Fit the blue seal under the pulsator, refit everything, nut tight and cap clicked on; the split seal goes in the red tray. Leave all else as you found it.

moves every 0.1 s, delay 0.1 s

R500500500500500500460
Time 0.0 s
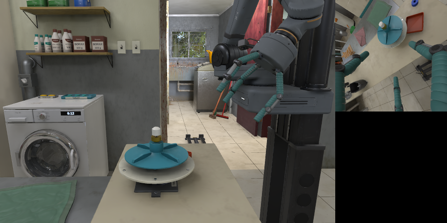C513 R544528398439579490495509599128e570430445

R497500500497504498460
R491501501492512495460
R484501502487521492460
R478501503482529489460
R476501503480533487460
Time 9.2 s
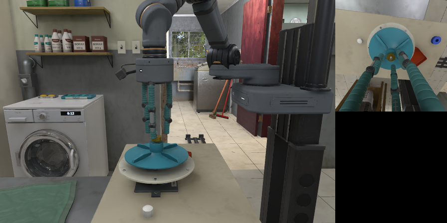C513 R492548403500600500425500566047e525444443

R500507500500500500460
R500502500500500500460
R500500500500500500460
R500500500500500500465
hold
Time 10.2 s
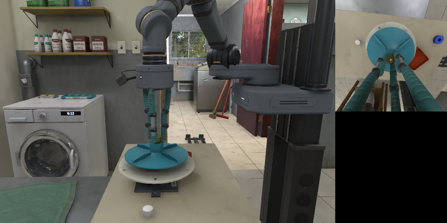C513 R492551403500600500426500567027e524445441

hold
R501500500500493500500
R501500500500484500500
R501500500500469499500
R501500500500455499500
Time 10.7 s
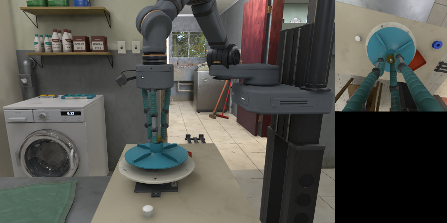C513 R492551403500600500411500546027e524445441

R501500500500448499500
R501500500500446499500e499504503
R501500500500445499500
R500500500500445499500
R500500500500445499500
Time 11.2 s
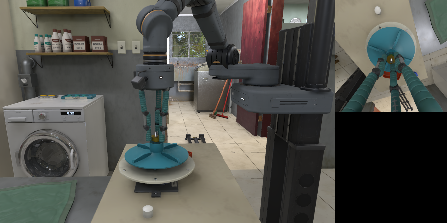C513 R492551403499600500409499459027e524446442

R500500501500444499500
R500500501500444499500
R500500501501446499500
R500500501501445499500
R500500501501445499500
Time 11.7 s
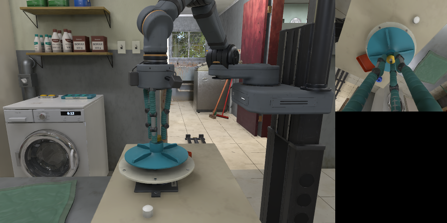C513 R492551403499600500501500400027e524446443

R500500501501445499500
R500500501501445499500
R499500500501445499500
R499500500501445499500
R499500500500445499500
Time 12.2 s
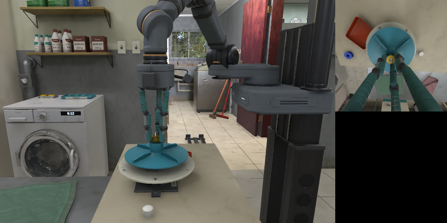C513 R492551403499600500581500441027e524447443

R499500500500445499500
R499500500500445499500
R499500500500445500500
R499500500500444500500
R499500500500444500500
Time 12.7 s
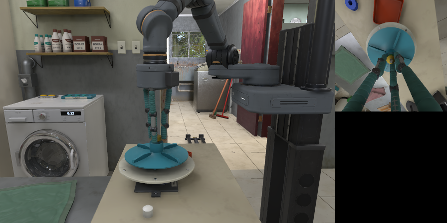C513 R492551403500600499591500540027e524447444

R500499499500445500500
R500499499500445499500
R500498499500445499500
R500498499500445500500
R500497499500447500500e500503502
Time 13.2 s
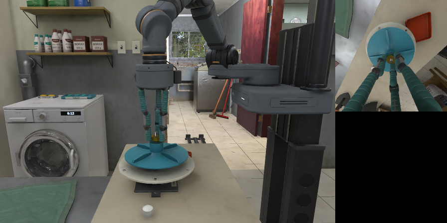C513 R492551403500600500511500599027e524447444

R500497499500452500500
R500497500500470500500
R500497500500489500500
hold
hold
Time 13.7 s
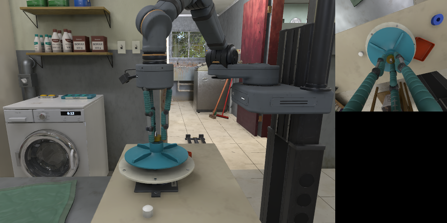C513 R492551403500600500456500590027e524448444

R500499500500500500511
R500500500500504500500
R500500500500523500500
R500501500500543500500
R500501500500553500500
R501501501500555500500
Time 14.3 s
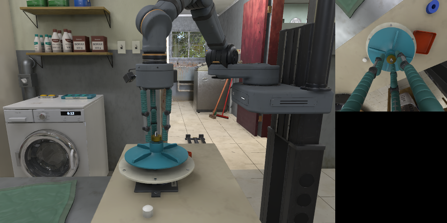C513 R492550403500600500488500599038e524448444

R501500501500555500500
R500500500500555500500
R500500500500555500500
R500500500500555500500
R500500500500555500500
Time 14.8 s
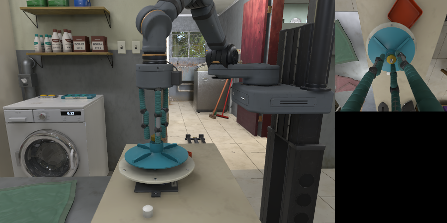C513 R492551403500600499579500561038e524447444

R500500500501556500500
R500500500501555500500
R500500499500555501500
R500500500500555501500
R500500501500555500500
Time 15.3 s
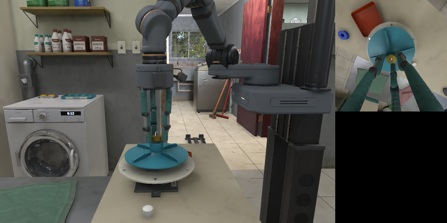C513 R492551403500600500588500452038e524447443

R500500500500555500500e500502502
R500500500500555501500
R500500500500555501500
R500500500500555500500
R500500500500555500500
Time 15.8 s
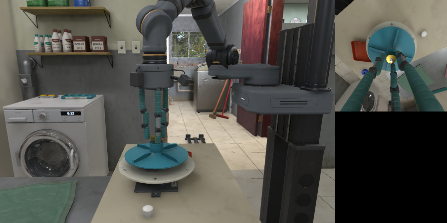C513 R492551403500600500504500400038e524447443

R500500500500555501500
R500500500500555501500
R500500500500555500500
R500500500500555500500
R500500500501555500500
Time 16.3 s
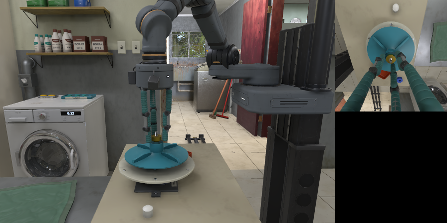C513 R492551403500600500421500439038e524446443

R501500500501555501500
R500500500500555501500
R500500500500554501500
R500500500500551500500
R500500499500531500500
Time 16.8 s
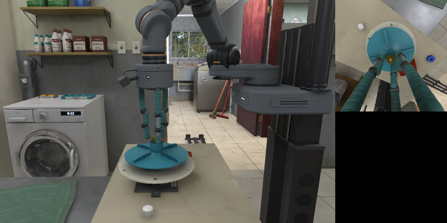C513 R492551403500600500407500537038e524445442

R500500500500511500500
hold
R500500500500500500462
hold
R500500500
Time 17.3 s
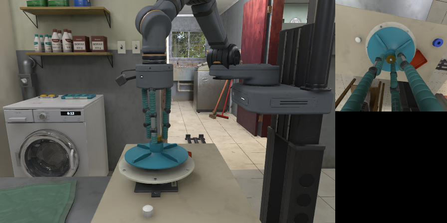C513 R492551403500600500421500562038e524445442

hold
hold
hold
hold
hold
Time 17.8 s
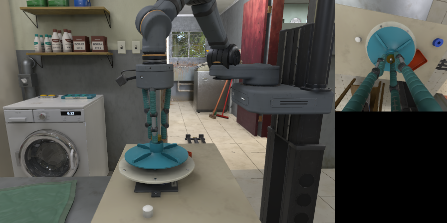C513 R492551403501600500421501562028e524445441

R499500500500496500500
R499499500500477500500e499503502
R499499500500456500500
R499499500500447500500
R499499500500445500500
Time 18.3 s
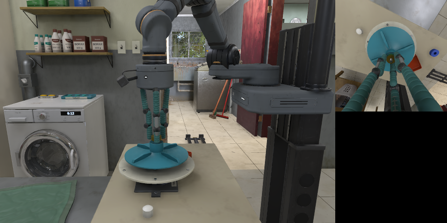C513 R492551403500600500402500522027e524446442

R499499500500445500500
R499499500500444499500
R499499500500445499500
R499499500500445499500
R500499500500445499500
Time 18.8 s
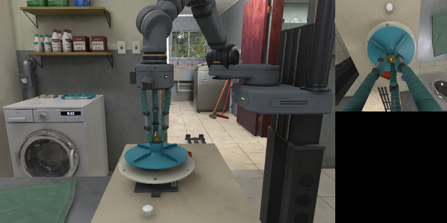C513 R492551403500600500432500427027e524446442

R500499500500445499500
R500499500500445499500
R500499500500445499500
R500499500500445499500
R500499500500444499500
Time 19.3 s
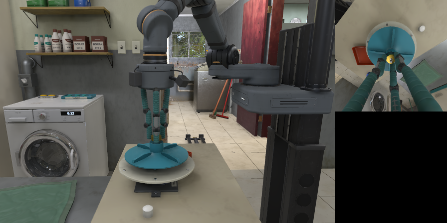C513 R492551403499600500518500402027e524446443

R500499500500445499500
R500499500500445499500
R500499500501445499500
R500499501501445499500
R500499501501445499500
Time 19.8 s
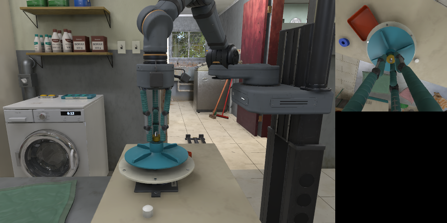C513 R492551403499600499597501477027e524447444

R500499501501445499500
R500499501501444499500e498506501
R500499501501445499500
R500499501500445500500
R499499501500445500500
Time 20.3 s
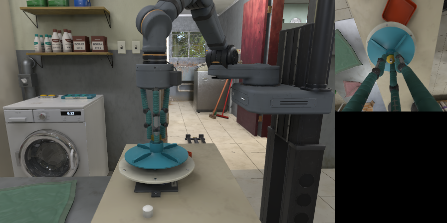C513 R492550403500600499576500565027e524448444

R499498501501445500500
R499498501500444500500
R499497501500445500500
R499497501500449500500
R499497500500469500500
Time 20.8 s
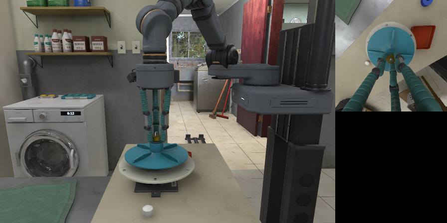C513 R492550403500600500483500598027e524448444

R499497500500489500500
hold
hold
R499498500500500500511
R499499500500504500500
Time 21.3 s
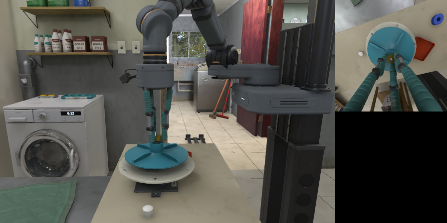C513 R492550403500600500456500590027e524448444

R500500500500523500500
R501502500500544500500
R500501500501553500500
R500500500501555500500
R500500500500555500500
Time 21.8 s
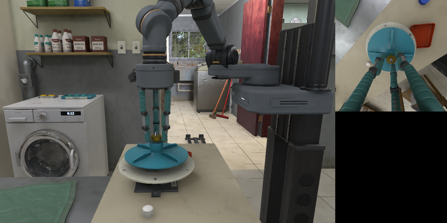C513 R492550403500600500519500598038e524448444

R501500500500555501500
R500500500500556501500
R500500500500555500500
R500500500500555500500
R500500500500554500500
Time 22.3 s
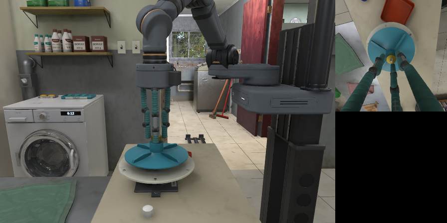C513 R492550403500600500591500542038e524447444

R500500500500555500500e499503502
R500500500500555501500
R500500501500555501500
R501500500500555500500
R500500499500556500500
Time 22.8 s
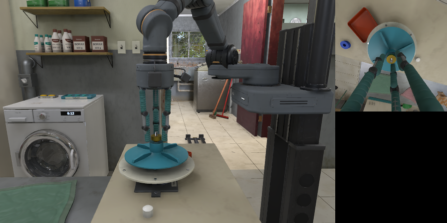C513 R492550403499600500583500444038e524447444

R500500500500556500500
R500500500500555500500
R500500500500555501500
R500500500500555501500
R500500500500555500500
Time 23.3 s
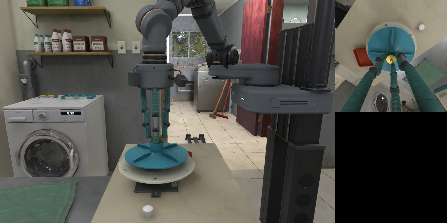C513 R492550403500600500493500400038e524447443

R500500500500555500500
R500500500501555501500
R500500500501555501500
R501500500500555500500
R500499500500555500500
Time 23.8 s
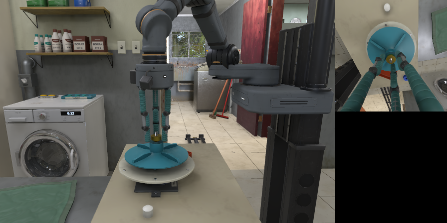C513 R492550403500600501410500456038e524446442

R500499500500554501500
R500500500500555501500
R500500500500551500500
R500500500500532500500
Re500502502
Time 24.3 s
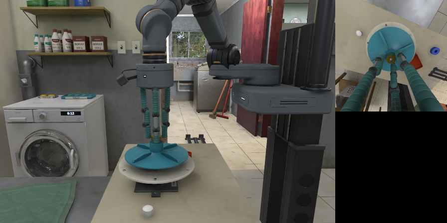C513 R492550403500600500419501558038e524445442

hold
R500500500500500500462
hold
hold
hold
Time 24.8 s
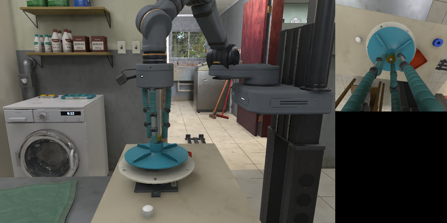C513 R492550403500600500421500562032e524446442

hold
hold
hold
hold
R500500501500496500500
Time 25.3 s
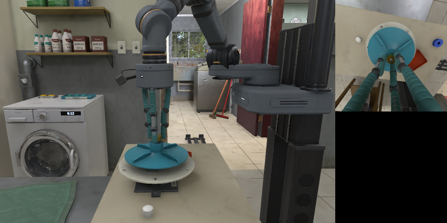C513 R492550403500600500421500561027e524446442

R500500501500477500500
R500500501500457500500
R500500501500447500500
R500500501500445500500
R500500501500445499500
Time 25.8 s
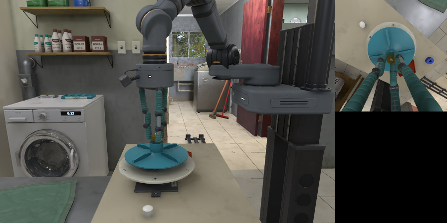C513 R492550403500600500400500501027e524446442

R500500501500445499500
R500500501500445499500
R499500501500445499500
R499500500500445499500
R499500500500446499500
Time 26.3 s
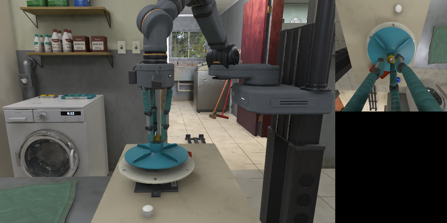C513 R492550403499600500449500414027e524446443

R499500500500445499500
R499500500500445499500
R499500500501445499500
R499500500501445499500
R499500500501444499500
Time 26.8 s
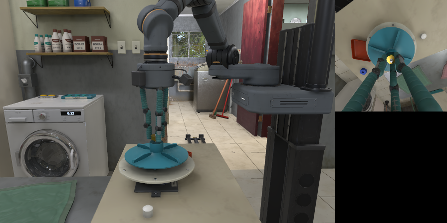C513 R492550403499600500538500408027e524446443

R499500500501444499500
R499500499501445499500
R500500499501445499500
R500500499501445499500
R500500499501445499500
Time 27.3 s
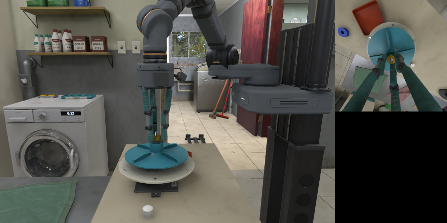C513 R492550403500600499600500497027e524447444

R500500499500445499500
R500500499500445499500e499504502
R500499499501445500500
R500499500500445499500
R501498500500445499500
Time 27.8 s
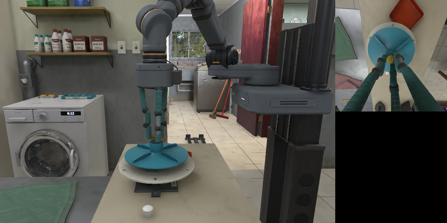C513 R492550403500600499552501585027e524448444

R501498500500445500500
R501497500500445500500
R501497500500449499500
R501497500500468500500
R500497500500489500500
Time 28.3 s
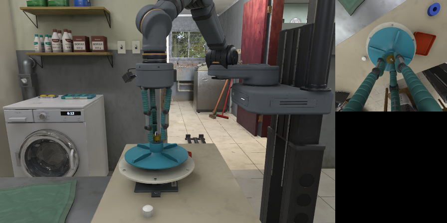C513 R492550403500600500460500591027e524448444

hold
hold
R500498500501500500511
R500500500501502500500
R500501500500513500500
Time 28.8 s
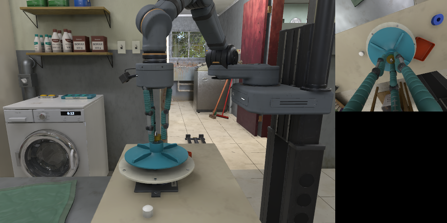C513 R492550403500600500456500590028e524448444

R500502501500526500500
R500500501500536500500
R501500500500542500500
R501500500500545500500
R500500500500546500500
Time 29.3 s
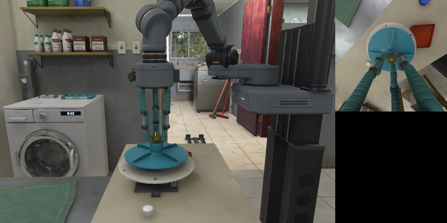C513 R492550403500600500506500600038e524448444

R499500501500546500500
R500500501500546500500
R501500500500545500500
R501500499500544500500e499503500
R500500499500539500500
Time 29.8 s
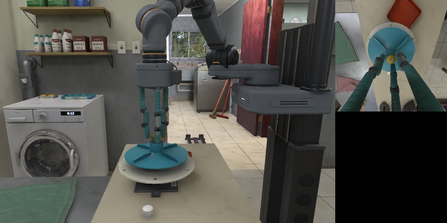C513 R492550403500600499580500561038e524447444

R500500501500532500500
R500500500500518500500
R500500500500506500500
hold
R500500500500500500462
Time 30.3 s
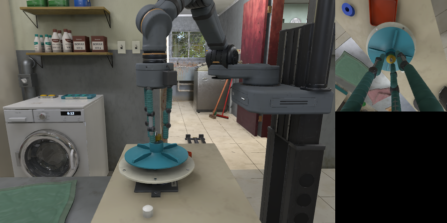C513 R492550403500600500598500518038e524447444

hold
hold
hold
R499500500
hold
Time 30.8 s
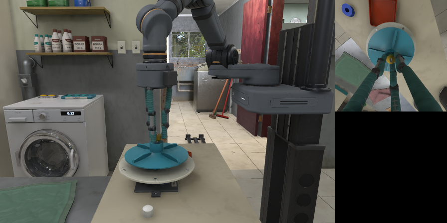C513 R492550403500600500598500518028e524447444

hold
hold
R499500500500497500500
R499500500500485500500
R499500500500471500500
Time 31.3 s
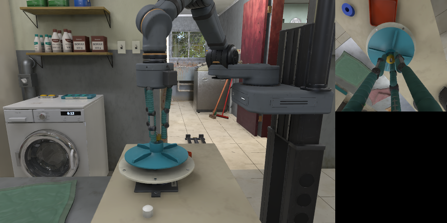C513 R492550403500600500597500522027e524448444

R499500500500458500500
R499500500500450500500
R499499500500447500500
R499499500500446499500
R499498500500445499500
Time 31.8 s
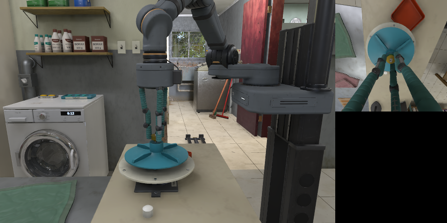C513 R492550403500600500557500582027e524448444

R499498499500448499500
R499497499500454499500
R499497499500463499500
R499497499500478500500
R499497499500492500500
